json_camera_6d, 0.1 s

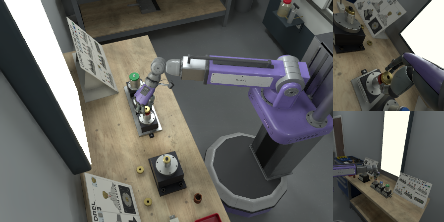R -96 -8 1345, 0 57 82, -67 62 -42, 40, tips 15 20 122, 23 75 123, 6 75 123, -8 31 77, -18 32 68. Base. Camera 2092, 0 -58 -82
{"arm": {"position": [-0.096, -0.008, 1.345], "rotation": [0.746, 0.547, -0.380, -0.666, 0.616, -0.420], "gripper": 0.040, "thumb": [0.015, 0.020, 0.122], "index": [0.023, 0.075, 0.123], "middle": [0.006, 0.075, 0.123], "ring": [-0.008, 0.031, 0.077], "little": [-0.018, 0.032, 0.068]}, "base": [0.000, 0.000, 0.000]}

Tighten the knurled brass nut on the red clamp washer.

{"arm": {"position": [-0.097, -0.009, 1.345], "rotation": [0.981, 0.159, -0.108, -0.192, 0.804, -0.563], "gripper": 0.038, "thumb": [0.015, 0.022, 0.122], "index": [0.023, 0.072, 0.123], "middle": [0.006, 0.073, 0.123], "ring": [-0.008, 0.032, 0.078], "little": [-0.017, 0.032, 0.070]}, "base": [0.000, 0.000, 0.000]}
